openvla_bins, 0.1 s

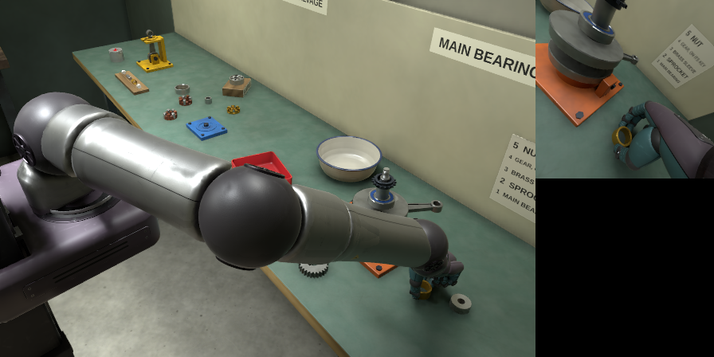R 302 214 858, 1 82 58, 68 -43 59, 27, tips 16 28 123, 24 70 125, 6 70 124, -10 40 63, -21 39 57. Base. Camera 692, -1 -81 -58

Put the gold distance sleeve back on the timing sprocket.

128 122 124 128 128 128 33 128 128 128 128 127 128 128 127 128 128 128 128 128 128 128 128 128 128
